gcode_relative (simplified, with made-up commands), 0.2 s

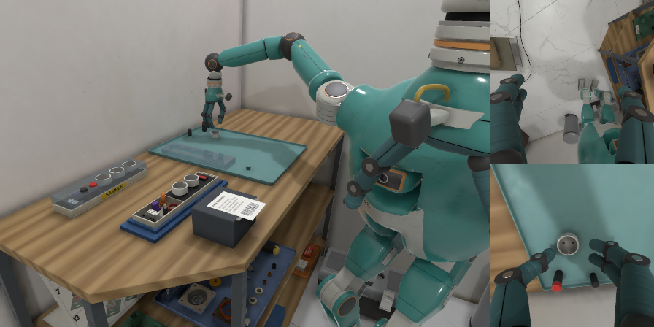R 227 -730 72, 0 -1 -100, 91 42 0, 47, tips 0 -32 145, 12 31 146, -12 31 147. L 522 263 288, 0 0 -100, 0 -100 0, 126, tips 0 75 145, 12 -74 147, -12 -74 147. Base. Camera 783 371 462, -49 -76 -42, -85 53 3

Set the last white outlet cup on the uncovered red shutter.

T1 G91 G1 X-5.2 Y-7.7 Z-12.4 A0.1 B0.0 C-0.3 S47.4
